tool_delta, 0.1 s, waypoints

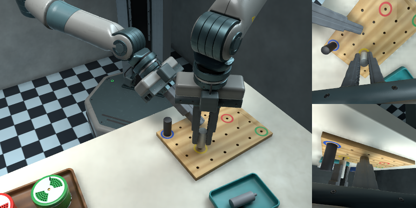R 100 546 538, 67 56 -49, 59 0 81, 0. L 101 525 465, 0 100 0, 99 0 -11, 19. Camera 574, 0 67 74, 100 1 0

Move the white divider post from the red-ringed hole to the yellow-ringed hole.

R504500502500502500501 L500501509500500502481
